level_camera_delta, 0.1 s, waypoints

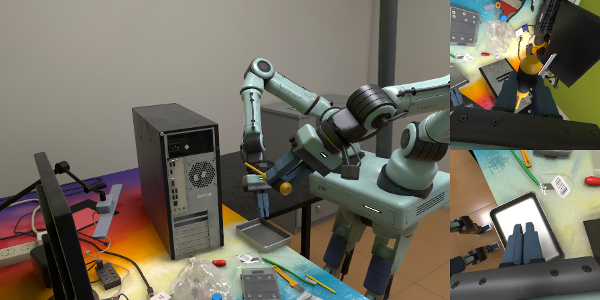R 98 530 1037, 8 87 -49, -95 -8 -29, 6. L 97 281 696, -72 67 19, -69 -66 -30, 26. Camera 618, -1 29 96, 100 4 0

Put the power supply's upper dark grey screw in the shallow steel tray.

R502526502500500499499 L500500500500500500474
